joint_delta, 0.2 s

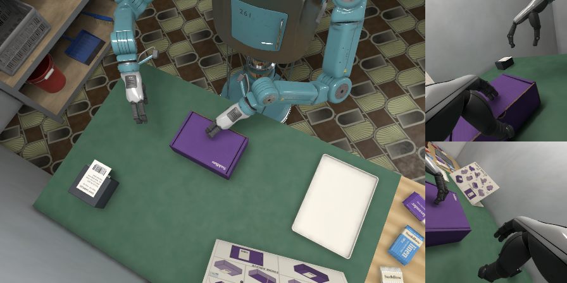R joints 47 50 -33 108 56 -60 9, 566 -233 1020, 26 12 -96, 83 47 29, 70, tips 15 5 124, 21 89 126, 4 89 125. L joints 35 19 -42 113 25 -67 38, 492 1 940, 9 -39 -92, -92 32 -23, 70, tips 15 -4 125, 21 -89 125, 4 -89 125. Torso joints 323. Base. Camera 790 201 1847, -25 -20 -95, -41 91 -8

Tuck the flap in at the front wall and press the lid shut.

R484490510532376476618500t500499500i500500500m500499500 L500499499493504499499498t500500500i500501500m499502500 B500500500
